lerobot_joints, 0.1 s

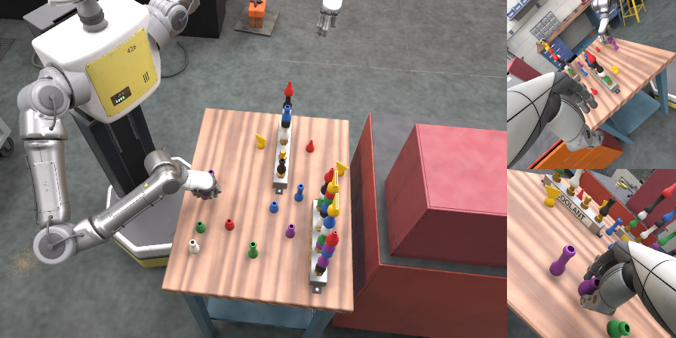R joints 38 44 -47 125 -136 72 -152, 451 -50 55, 0 0 -100, 71 70 0, 24, tips 15 30 134, 26 70 136, 7 70 135, -11 44 64. L joints 4 110 -9 80 147 -83 -82, 438 639 297, 0 0 -100, -37 93 0, 42, tips 14 -21 134, 26 -80 135, 6 -80 135, -11 -43 71. Torso joints 742. Base. Camera 987 -465 1196, -34 43 -83, 78 62 0
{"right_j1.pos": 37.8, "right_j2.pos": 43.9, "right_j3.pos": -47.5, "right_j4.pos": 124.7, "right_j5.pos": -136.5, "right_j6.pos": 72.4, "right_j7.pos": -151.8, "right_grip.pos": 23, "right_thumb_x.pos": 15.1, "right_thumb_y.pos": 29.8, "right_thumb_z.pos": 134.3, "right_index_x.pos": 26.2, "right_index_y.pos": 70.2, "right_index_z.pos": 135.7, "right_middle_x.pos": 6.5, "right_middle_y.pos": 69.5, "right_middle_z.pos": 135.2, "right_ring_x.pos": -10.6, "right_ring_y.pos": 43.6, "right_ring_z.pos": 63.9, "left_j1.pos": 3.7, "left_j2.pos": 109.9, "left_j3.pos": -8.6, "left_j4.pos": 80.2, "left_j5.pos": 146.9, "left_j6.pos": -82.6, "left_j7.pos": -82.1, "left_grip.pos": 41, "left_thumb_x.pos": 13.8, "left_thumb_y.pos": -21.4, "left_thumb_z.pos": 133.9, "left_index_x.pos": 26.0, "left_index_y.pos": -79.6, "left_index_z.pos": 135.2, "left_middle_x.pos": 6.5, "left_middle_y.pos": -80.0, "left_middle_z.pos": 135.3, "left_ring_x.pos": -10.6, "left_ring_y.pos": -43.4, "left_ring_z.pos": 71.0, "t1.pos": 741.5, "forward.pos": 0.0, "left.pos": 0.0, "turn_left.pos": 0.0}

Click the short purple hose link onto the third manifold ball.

{"right_j1.pos": 43.7, "right_j2.pos": 37.1, "right_j3.pos": -47.6, "right_j4.pos": 121.1, "right_j5.pos": -136.3, "right_j6.pos": 77.7, "right_j7.pos": -149.8, "right_grip.pos": 9, "right_thumb_x.pos": 15.2, "right_thumb_y.pos": 39.9, "right_thumb_z.pos": 131.2, "right_index_x.pos": 24.7, "right_index_y.pos": 64.9, "right_index_z.pos": 134.0, "right_middle_x.pos": 6.1, "right_middle_y.pos": 65.1, "right_middle_z.pos": 134.0, "right_ring_x.pos": -10.6, "right_ring_y.pos": 44.4, "right_ring_z.pos": 62.7, "left_j1.pos": 3.6, "left_j2.pos": 110.1, "left_j3.pos": -8.6, "left_j4.pos": 80.2, "left_j5.pos": 147.1, "left_j6.pos": -82.5, "left_j7.pos": -82.2, "left_grip.pos": 41, "left_thumb_x.pos": 14.0, "left_thumb_y.pos": -20.8, "left_thumb_z.pos": 133.9, "left_index_x.pos": 26.0, "left_index_y.pos": -79.6, "left_index_z.pos": 135.2, "left_middle_x.pos": 6.4, "left_middle_y.pos": -80.0, "left_middle_z.pos": 135.3, "left_ring_x.pos": -10.6, "left_ring_y.pos": -43.2, "left_ring_z.pos": 71.1, "t1.pos": 740.9, "forward.pos": 0.1, "left.pos": -0.2, "turn_left.pos": 0.0}
